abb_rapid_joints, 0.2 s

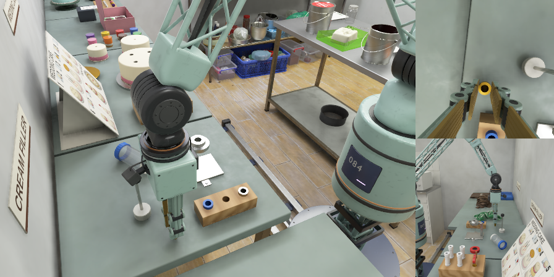R joints -1 42 108 1 30 0, 773 11 58, 1 0 -100, 1 -100 0, 25. Torso joints 145. Camera 870 420 652, -32 -71 -63, -91 41 1
MoveAbsJ [-0.7,41.6,108.2,0.5,29.9,0.0], vmax, fine, tool0;
g_MoveTo 25.4;
Set_torso [145.4];

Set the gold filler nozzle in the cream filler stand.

MoveAbsJ [-0.7,41.4,108.1,0.5,30.0,-0.1], vmax, fine, tool0;
g_MoveTo 15.6;
